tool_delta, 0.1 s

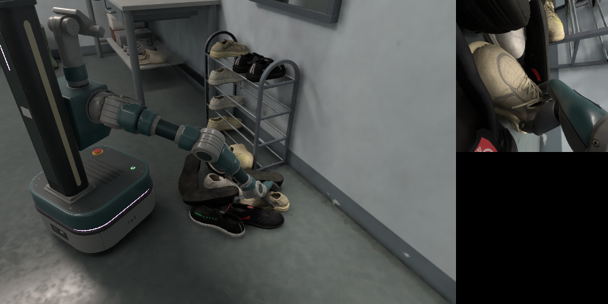R 230 1007 1070, 62 79 3, 1 -5 100, 61, tips 18 12 126, 22 90 128, 4 87 126, -13 87 124, -31 89 109. Base. Camera 1057, 1 57 82, 100 -2 0

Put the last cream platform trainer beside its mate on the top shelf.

R501501500500500500481t503526495i499484500m500486500r501482498l501493501 B500500500
